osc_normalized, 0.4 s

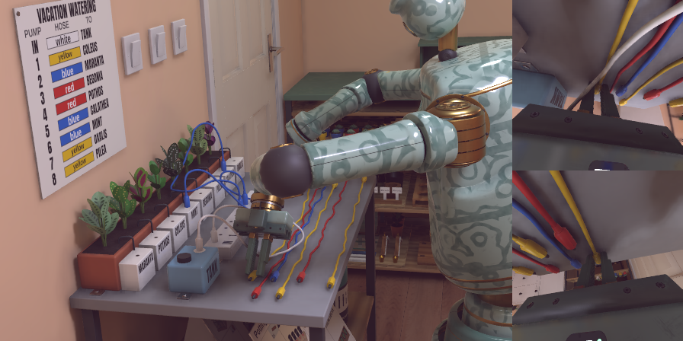R 491 -359 16, 2 -62 -79, 100 3 0, 12. L 491 265 16, 6 62 -79, -99 10 0, 12. Base. Camera 106 1557 632, 26 -92 -29, -96 -26 -6

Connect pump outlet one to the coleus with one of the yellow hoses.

[-0.002, 0.210, 0.168, 0.015, -0.015, -0.012, 1.00, 0.003, 0.101, 0.167, 0.000, 0.000, 0.000, 1.00, 0.000, 0.000, 0.000]
